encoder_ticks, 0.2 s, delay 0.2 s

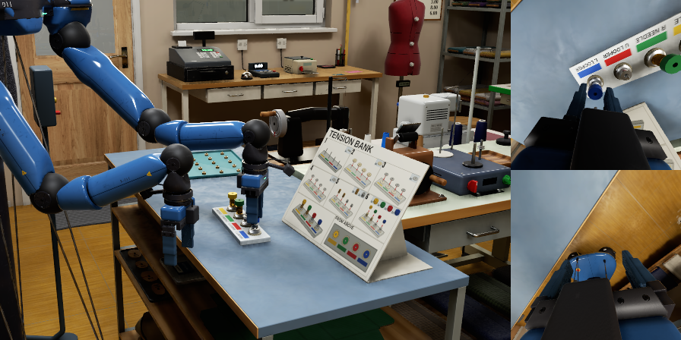R joints -9 23 91 0 -114 9, 556 -139 47, 0 0 -100, 0 -100 0, 94. L joints -12 47 52 0 -99 -168, 676 89 65, 0 0 -100, 0 100 0, 34. Torso joints 690. Base. Camera 1086 -1371 652, -26 92 -29, 96 27 1
1944,2311,3082,2048,751,2152,94,1911,2582,2644,2048,916,136,34,690,0,0,2048

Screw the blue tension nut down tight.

1944,2311,3081,2048,751,2152,94,1911,2582,2642,2048,918,458,34,690,0,0,2048
